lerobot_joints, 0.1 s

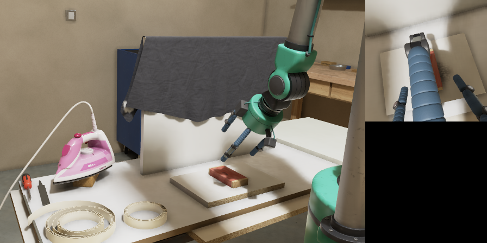R joints 5 -6 43 132 -7 -29 -28, 537 -31 165, 64 0 -77, 38 -87 32, 115. Torso joints 148. Camera -378 778 566, 80 -54 -26, -55 -83 5
{"j1.pos": 5.5, "j2.pos": -5.7, "j3.pos": 42.8, "j4.pos": 131.6, "j5.pos": -6.9, "j6.pos": -28.5, "j7.pos": -27.9, "grip.pos": 90, "t1.pos": 148.3}

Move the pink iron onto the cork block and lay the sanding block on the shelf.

{"j1.pos": 5.7, "j2.pos": -8.3, "j3.pos": 40.5, "j4.pos": 133.7, "j5.pos": -8.4, "j6.pos": -25.3, "j7.pos": -26.9, "grip.pos": 91, "t1.pos": 148.2}
